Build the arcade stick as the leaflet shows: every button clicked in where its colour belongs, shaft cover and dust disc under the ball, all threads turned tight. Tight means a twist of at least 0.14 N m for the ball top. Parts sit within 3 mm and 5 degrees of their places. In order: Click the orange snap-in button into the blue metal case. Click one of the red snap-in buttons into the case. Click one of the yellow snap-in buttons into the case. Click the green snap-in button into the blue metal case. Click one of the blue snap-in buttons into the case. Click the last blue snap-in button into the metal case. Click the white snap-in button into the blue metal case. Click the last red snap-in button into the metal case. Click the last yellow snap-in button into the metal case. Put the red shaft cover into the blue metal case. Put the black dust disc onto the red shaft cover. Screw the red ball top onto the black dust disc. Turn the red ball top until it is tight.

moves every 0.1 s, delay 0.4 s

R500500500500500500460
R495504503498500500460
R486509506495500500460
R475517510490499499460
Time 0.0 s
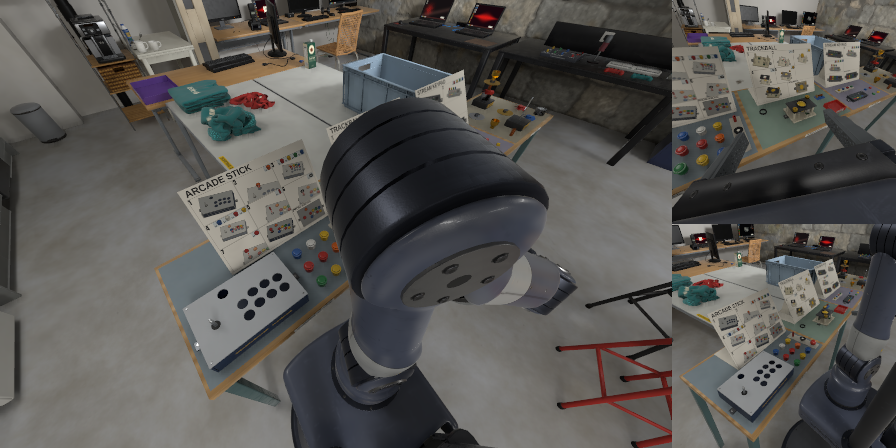C550 R564605346485538591588464530110e511527276

R465524514486499499460
R460528517484499499460
R457530517483499499460
R456530517483499499468
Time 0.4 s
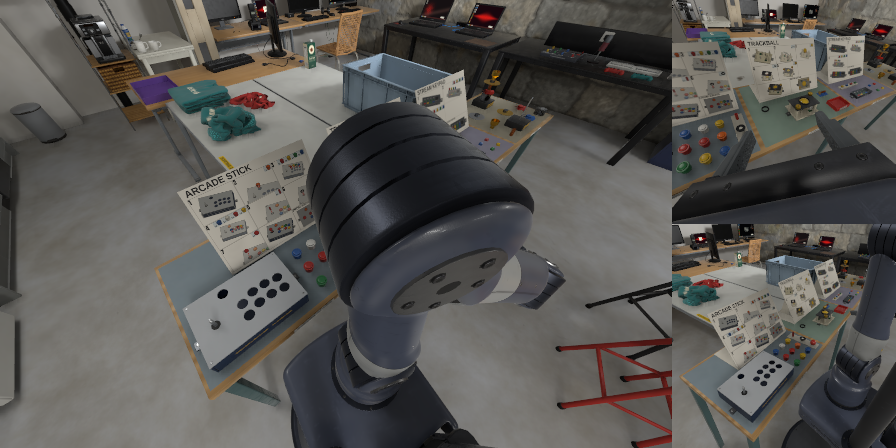C550 R558609348484545588588466533079e507528274

R457529516483498500500
R457530516483498500500
R457530517483499499500
R457529517483499499500
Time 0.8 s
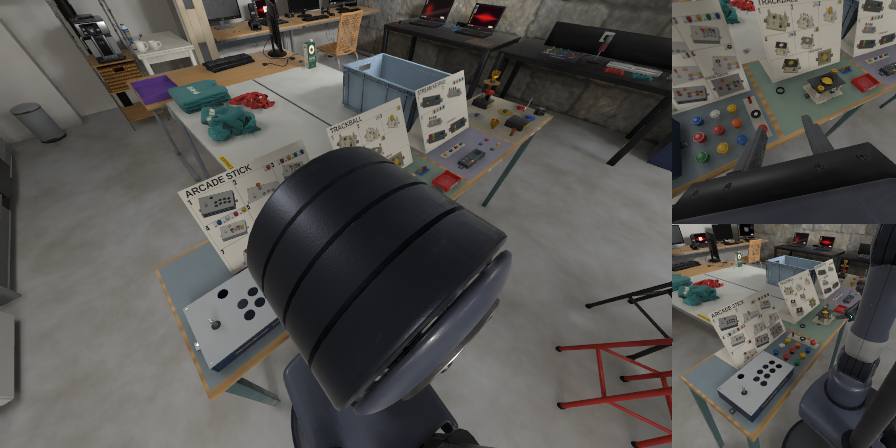C550 R542620355484563576587473540047e504529267

R457528517483499500500
R457529517483499500500
R457531516483499500500
R463532513484499500500
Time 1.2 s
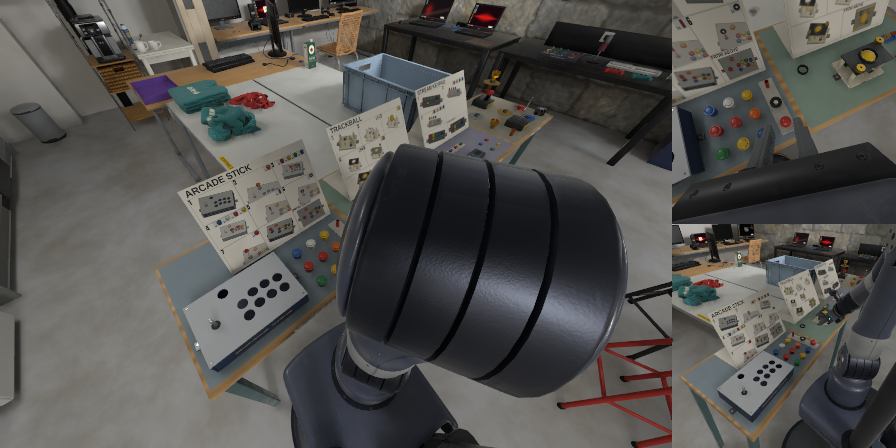C550 R521634362483582555586485548029e516527272

R473533509488499500500
R482534506492499500500
R490533504
R496527502
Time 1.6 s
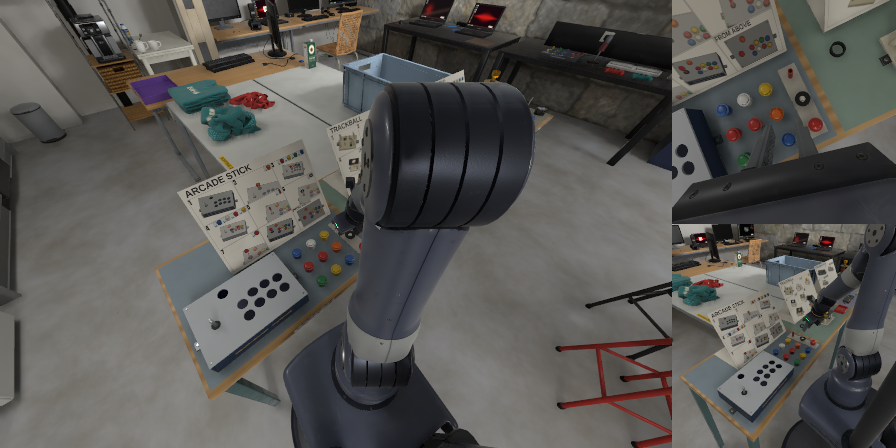C550 R503647369483593534585497552029e517529295

R499519500
R500511499
R500505499
R500502500
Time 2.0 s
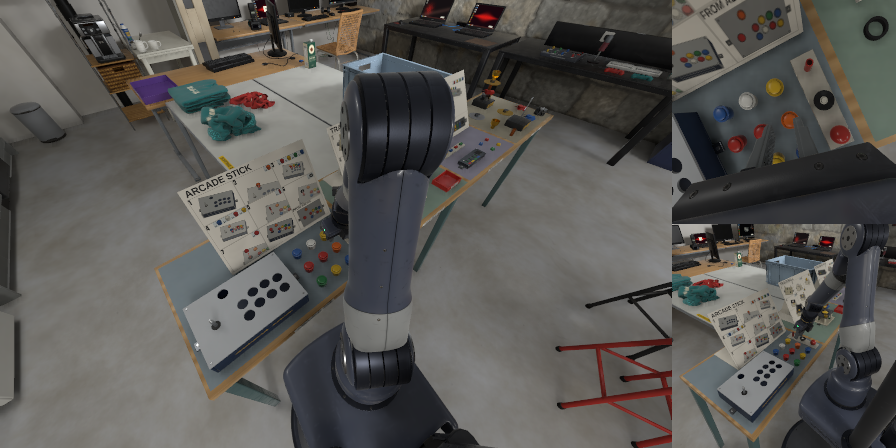C550 R498660371483595527585500553029e514533309

hold
hold
hold
hold
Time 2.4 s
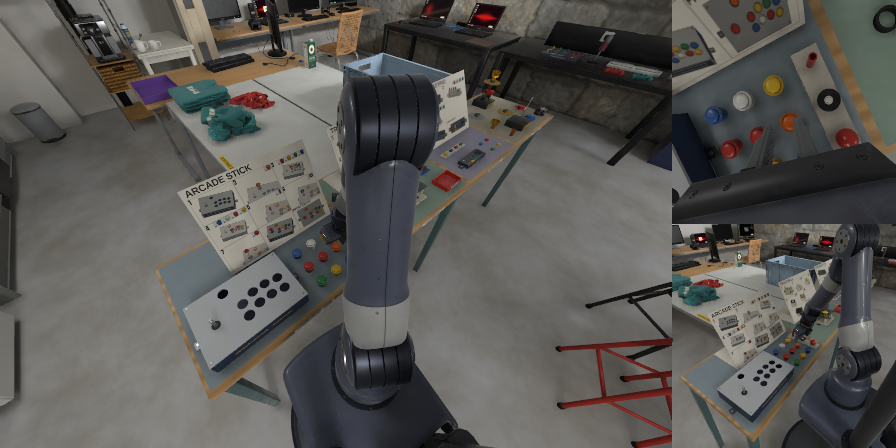C550 R498664371483595527585500553029e513535315

R501500500
R502500501
R502500503
R502500504
R503501504
R502502502
R501503501
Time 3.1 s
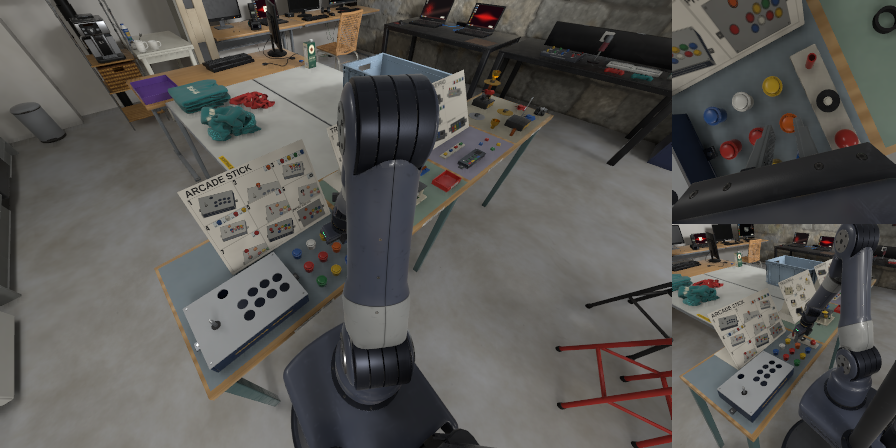C550 R498664371483595527585500553029e513535315

R500503500
R500504500
R500505499
R500505499
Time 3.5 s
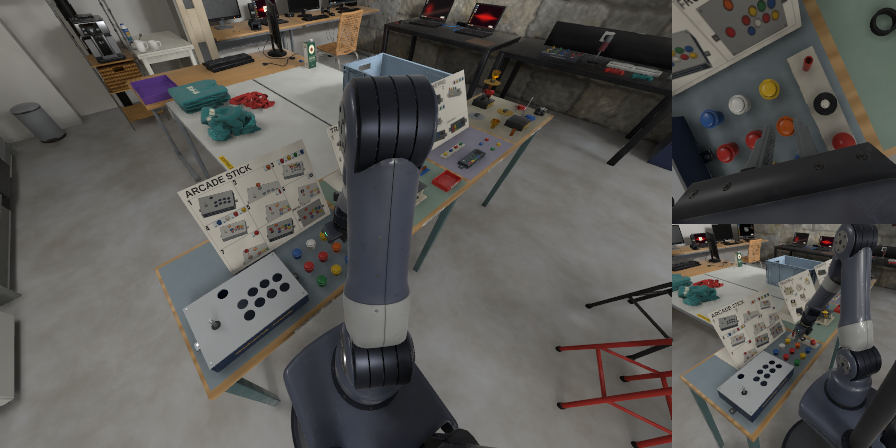C550 R499665373483595527585500553029e514536316

R500504500
R500504500
R500505500
R501505499
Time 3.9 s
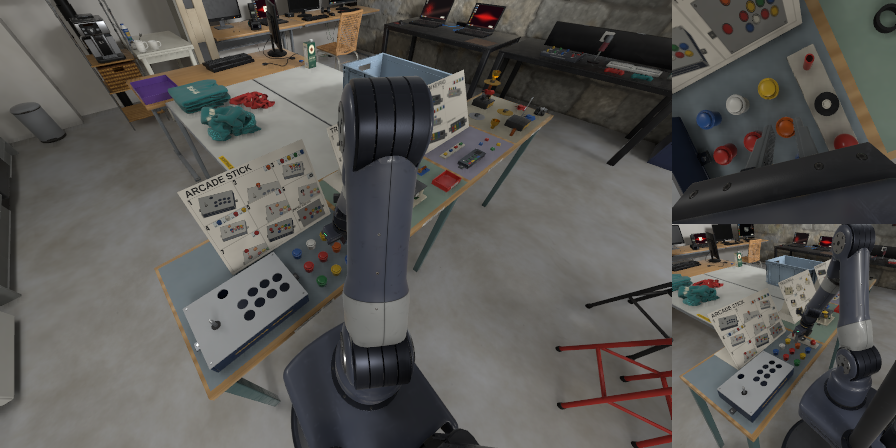C550 R499667373483595527585500553029e513537319

R501505500
R500505500
R500505500
R500504499
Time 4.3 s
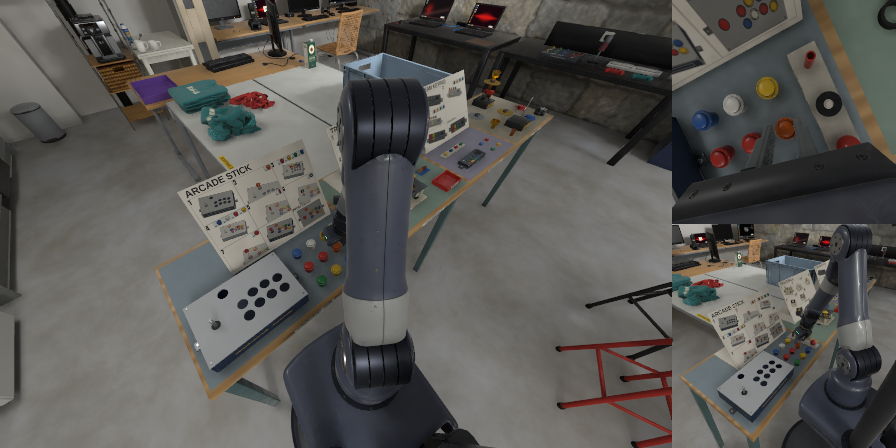C550 R499670373483595527585500553029e513538321

R500504499
R500504500
R500499500
hold
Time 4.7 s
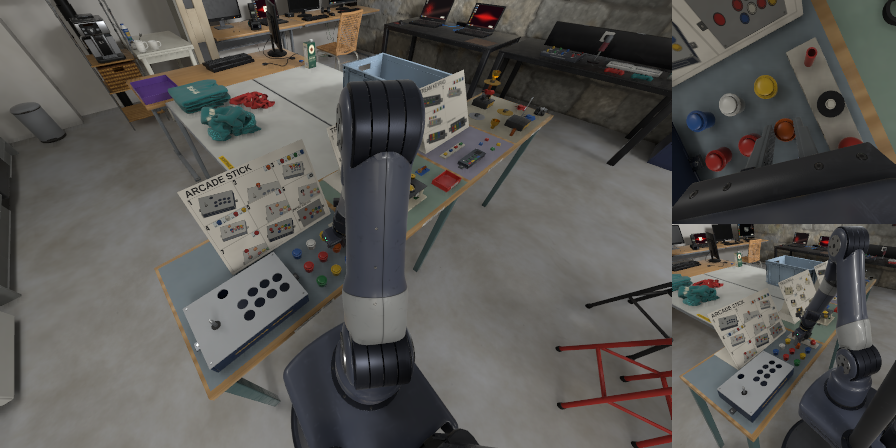C550 R499672373483595527585500553029e513539323

R500500500
hold
hold
hold
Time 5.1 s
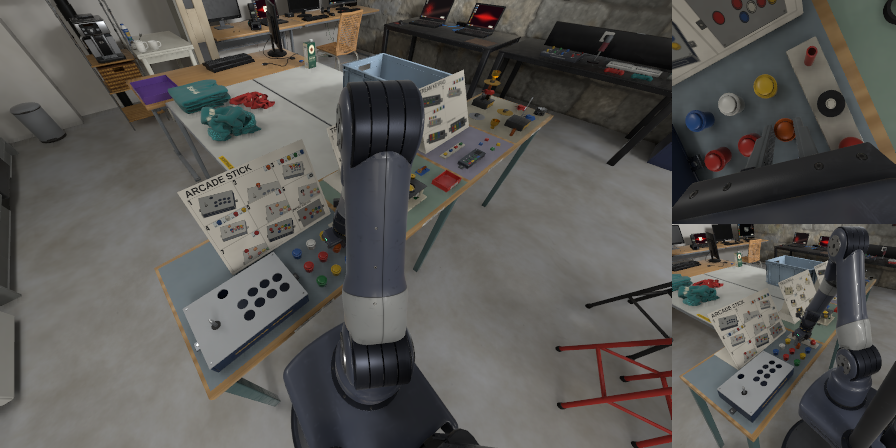C550 R499672373483595527585500553029e513539323

hold
R500500500500500500492
hold
hold
R501500499500500500492
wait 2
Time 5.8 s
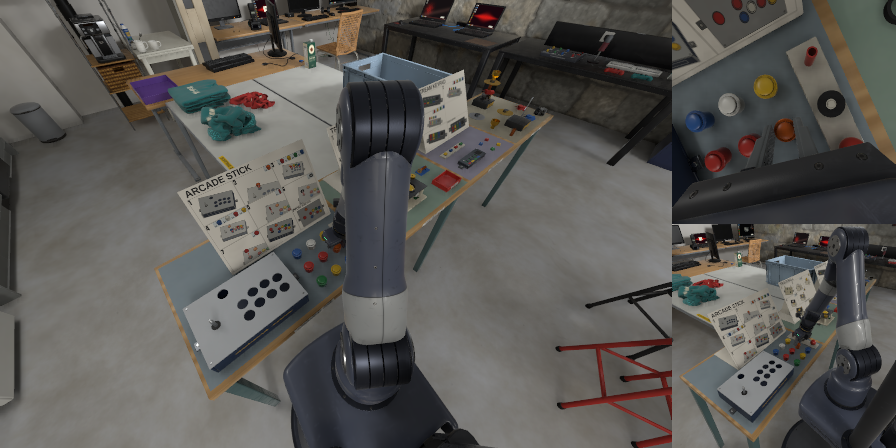C550 R499672373483595527585500553029e513539323

R500500500
hold
hold
R500490500
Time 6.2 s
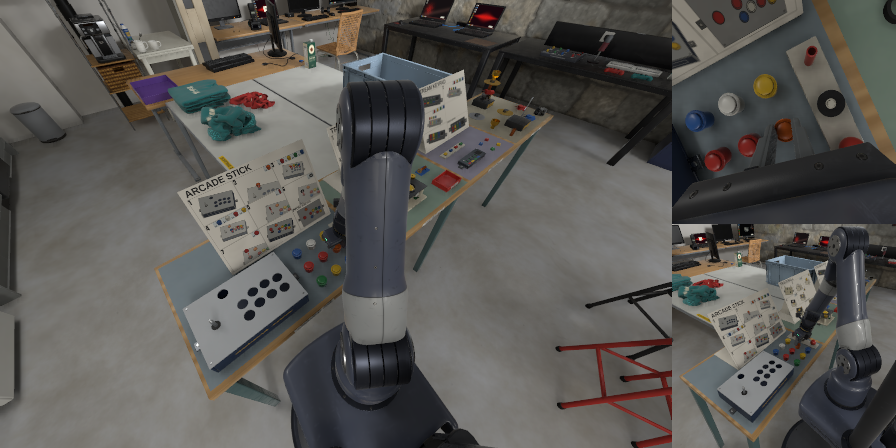C550 R499672373483595527585500553023e513539323

R500478500
R500463499
R497456498500499500500
R484462490500495500500
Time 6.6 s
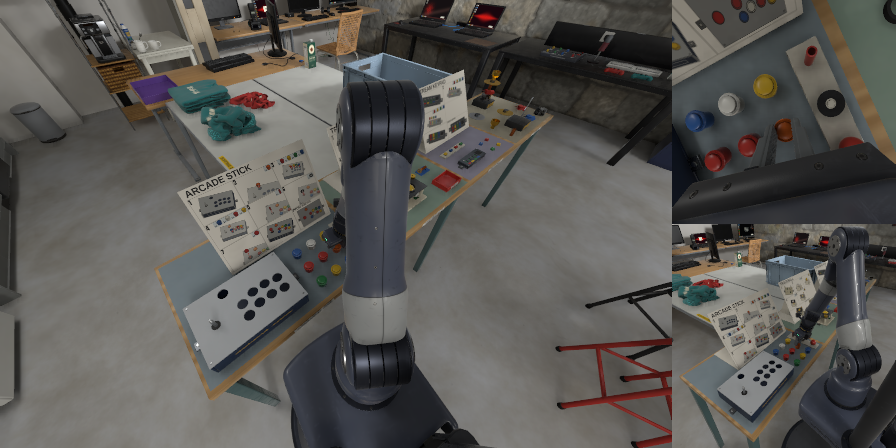C550 R499671373483595527585500553023e513539323

R470473482500490500500
R460486475500486500500
R455496472500484501500
R453500471499483501500
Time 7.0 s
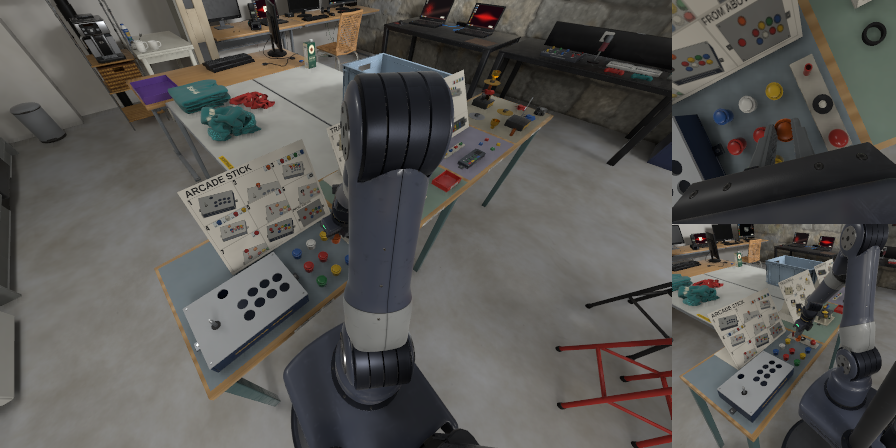C550 R497655372483595527584500554023e514533309

R452500470499483501500
R452500470500483501500
R453500470500483501500
R452500470500483501500
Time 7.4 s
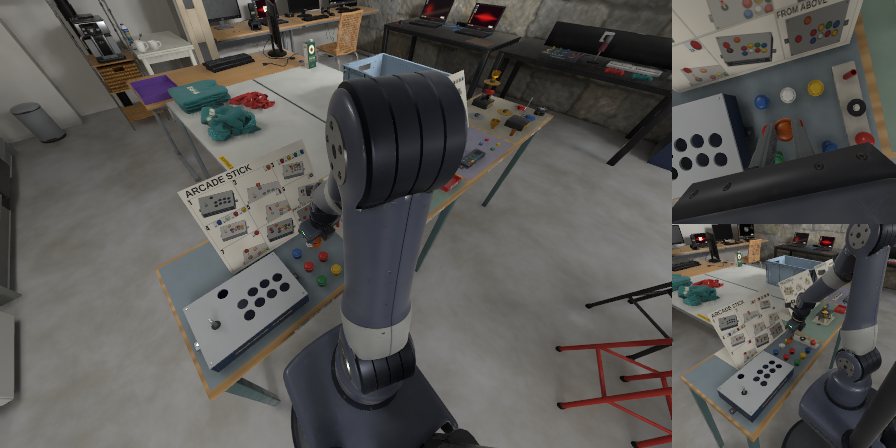C550 R477650360477595522569500572023e510529297

R452500470499483501500
R452500470499483500500
R453500471499483500500
R452500470500483501500
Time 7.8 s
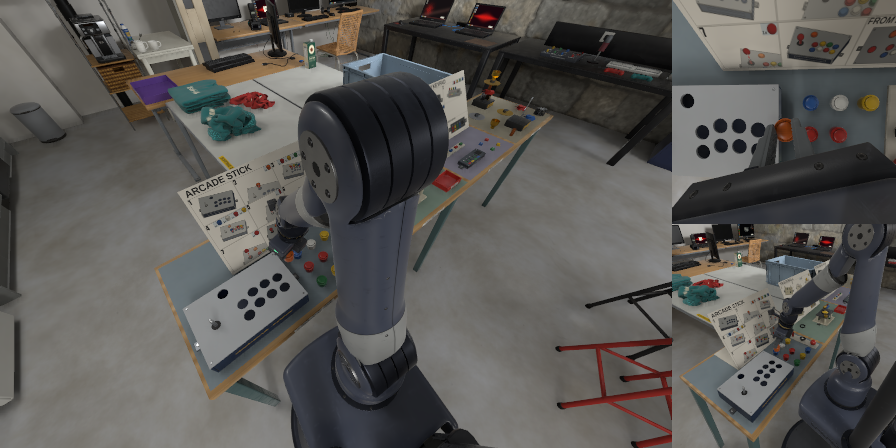C550 R457650346473595516549499587023e505529295

R455501471500484501500
R459503474499485501500
R466505479499488501500
R481507488499493501500
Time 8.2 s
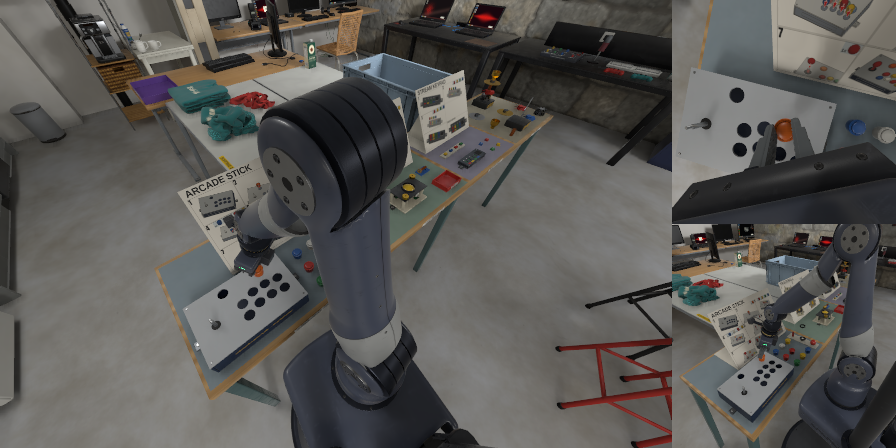C550 R439650335471595510529499596023e499530294

R494509495
R500508499
R501505500
hold
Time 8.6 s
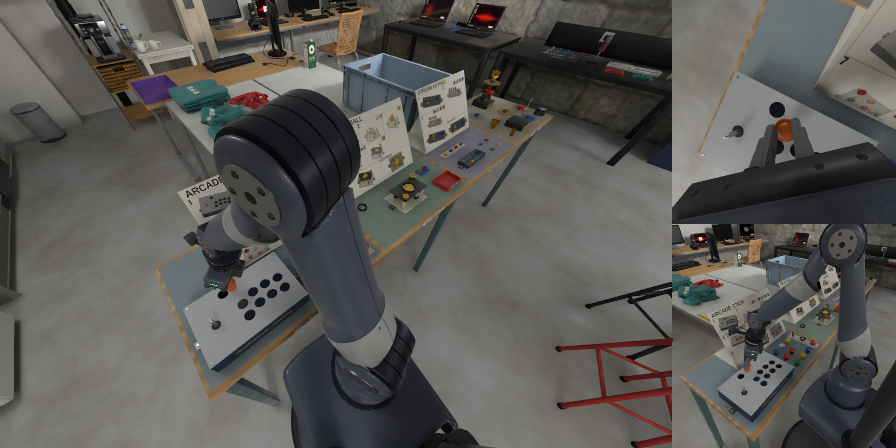C550 R423652325469595503510500600023e491533295

hold
hold
hold
hold
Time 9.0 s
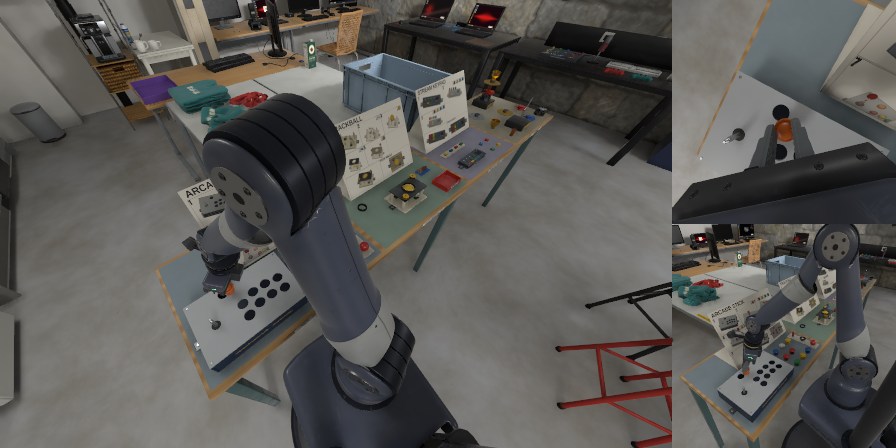C550 R422655324468595502509500600023e488534296

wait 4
R502499500
hold
hold
hold
R499500500
R497500500
R496500500
R496500499
R495500499
R495500500
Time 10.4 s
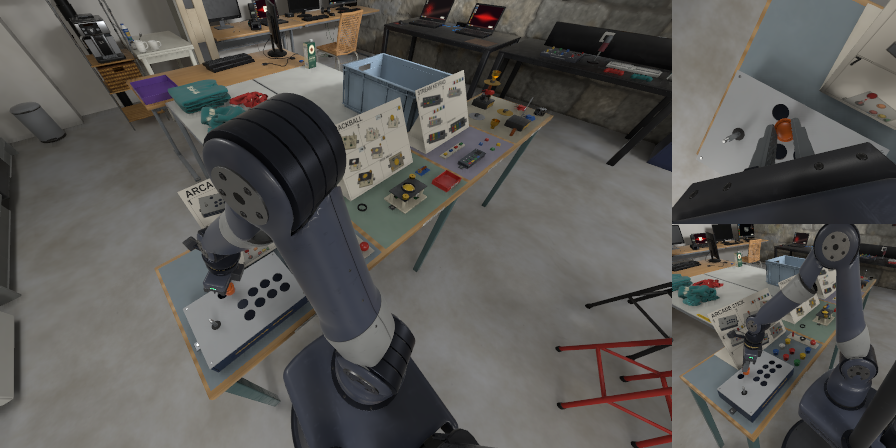C550 R423655324468595502509500600023e488534296

R496500500
R496500499
R495501499
R495501500
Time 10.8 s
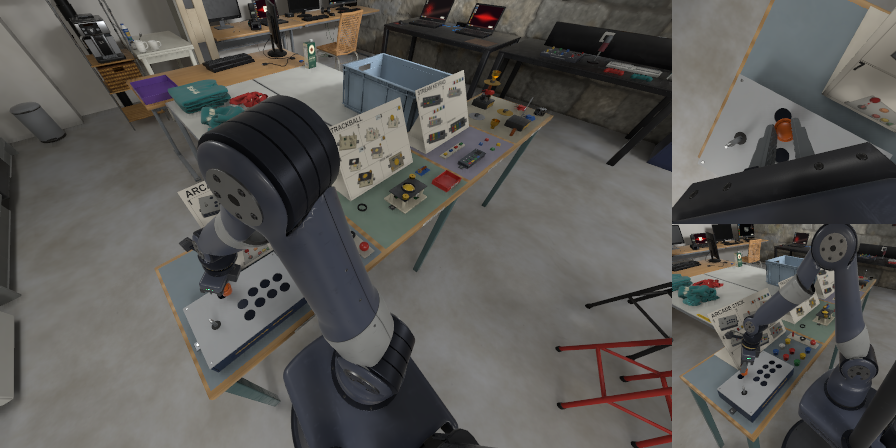C550 R420655324468595502509500600023e486535296

R496501500
R498503500
R500504500
R501505500
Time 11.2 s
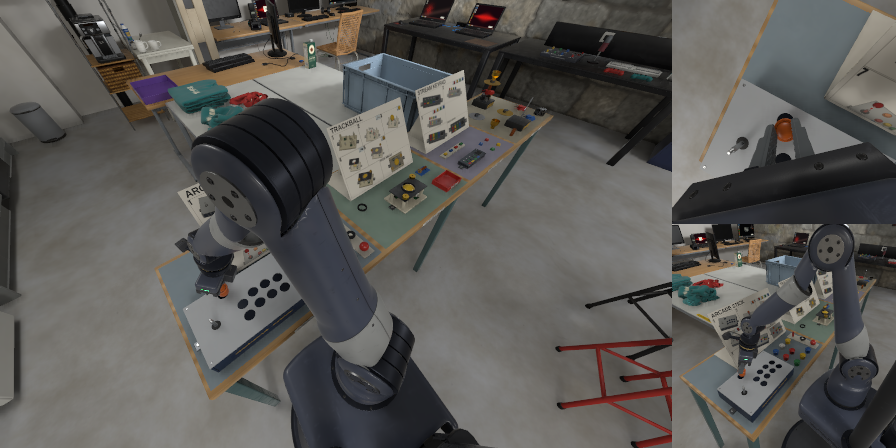C550 R418655324469595502509500600023e484536297

R501505499
R501505499
R501505500
R501505500
